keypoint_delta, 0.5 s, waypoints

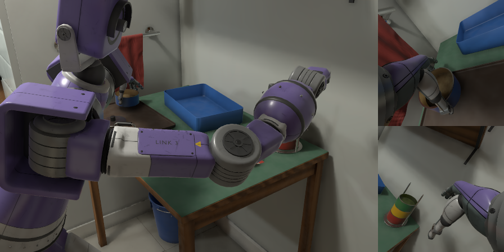R 341 396 1013, 27 82 50, 39 -57 72, 96, tips 15 -12 123, 21 106 124, 4 106 125, -13 107 122. L -287 623 1633, 7 99 10, -53 12 -84, 96, tips 14 14 120, 24 -130 110, 3 -101 127, -14 -98 122. Base. Camera 1461, -1 43 90, 100 2 0

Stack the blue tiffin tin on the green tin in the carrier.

R500500500t500500500r500500500 L575466443498500500501501499t492477503i500500501m501522499r503520500 B500500500
